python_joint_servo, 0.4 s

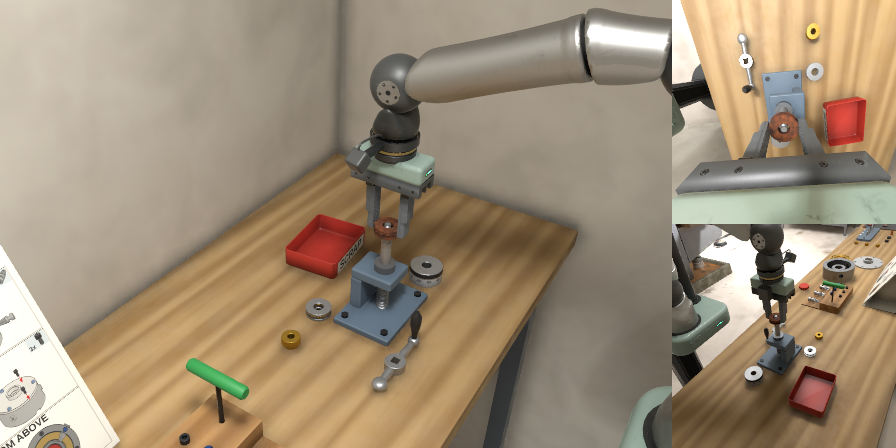R joints 6 18 11 94 -4 68 -84, 538 24 173, 0 0 -100, 100 0 0, 40. Torso joints 452. Camera 146 790 747, 44 -70 -56, -84 -55 2
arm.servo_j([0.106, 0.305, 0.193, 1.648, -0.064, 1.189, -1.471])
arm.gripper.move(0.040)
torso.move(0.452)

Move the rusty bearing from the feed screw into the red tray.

arm.servo_j([0.113, 0.329, 0.191, 1.549, -0.065, 1.268, -1.491])
arm.gripper.move(0.001)
